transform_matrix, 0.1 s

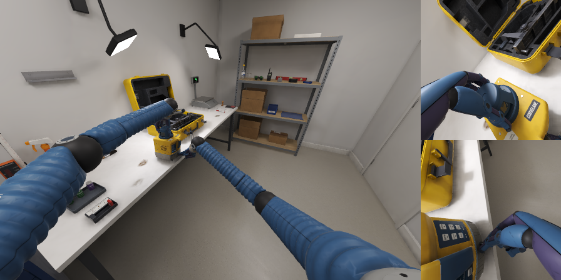R 962 -110 34, 48 76 -43, 33 -61 -72, 0, tips 15 33 144, 14 49 142, 6 37 78, -9 35 58. L 1019 -38 188, 1 0 -100, -84 -54 -1, 85, tips 15 2 145, 23 -98 143, 6 -97 143, -10 -90 137. Camera 105 -33 624, 82 -29 -49, -33 -94 1
right matrix: 0.814 0.326 0.481 0.962 -0.207 -0.610 0.764 -0.110 0.542 -0.722 -0.429 0.034; gripper: 0.000; thumb: 0.015 0.033 0.144; index: 0.014 0.049 0.142; middle: 0.006 0.037 0.078; ring: -0.009 0.035 0.058
left matrix: 0.542 -0.840 0.008 1.019 -0.840 -0.542 0.002 -0.038 0.003 -0.008 -1.000 0.188; gripper: 0.085; thumb: 0.015 0.002 0.145; index: 0.023 -0.098 0.143; middle: 0.006 -0.097 0.143; ring: -0.010 -0.090 0.137

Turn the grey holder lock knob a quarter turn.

right matrix: 0.837 0.230 0.496 0.964 -0.288 -0.586 0.758 -0.106 0.465 -0.777 -0.424 0.034; thumb: 0.019 0.052 0.142; index: 0.018 0.032 0.134; middle: 0.007 0.036 0.075
left matrix: 0.537 -0.843 -0.001 1.017 -0.843 -0.537 -0.006 -0.039 0.005 0.004 -1.000 0.187; gripper: 0.069; thumb: 0.015 -0.022 0.148; index: 0.021 -0.072 0.141; middle: 0.006 -0.081 0.141; ring: -0.011 -0.086 0.137
